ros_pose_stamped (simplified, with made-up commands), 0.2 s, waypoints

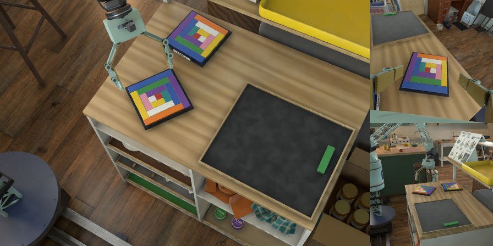R 578 -507 868, -36 -55 -76, -83 56 0, 176. Base. Camera -67 -1173 2293, 35 29 -89, 51 -86 -8
pose: {position: {x: 0.5779, y: -0.5069, z: 0.8680}, orientation: {x: 0.441, y: -0.827, z: 0.166, w: 0.307}}
gripper: {position: 0.1760}
base: {forward: 0.0000, left: 0.0000, turn_left: 0.000}

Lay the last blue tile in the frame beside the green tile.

pose: {position: {x: 0.5429, y: -0.5173, z: 0.9000}, orientation: {x: 0.439, y: -0.827, z: 0.163, w: 0.310}}
base: {forward: 0.0000, left: -0.0002, turn_left: 0.000}
